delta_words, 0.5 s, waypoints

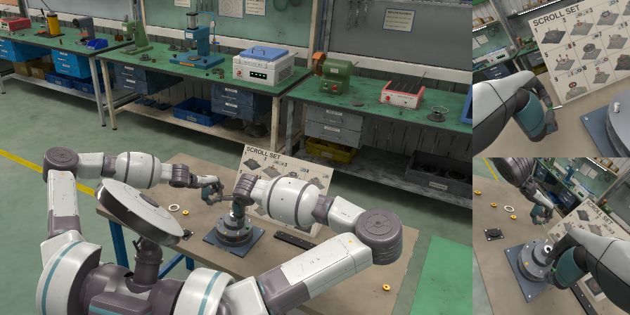R 12 963 1198, 0 100 0, -2 0 100, 17, tips 22 39 153, 33 76 155, 9 77 155. L -89 1050 1444, 31 95 0, -52 17 -84, 0, tips 24 -42 132, 28 -70 135, 9 -55 81. Base. Camera 1104, 0 50 87, 100 0 0

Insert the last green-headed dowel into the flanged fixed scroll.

R right 0t500499501 L left 2 up 9 near 5 tipaway 9 cw 9 tipright 2t501497499i500503499m500500500 B500500500
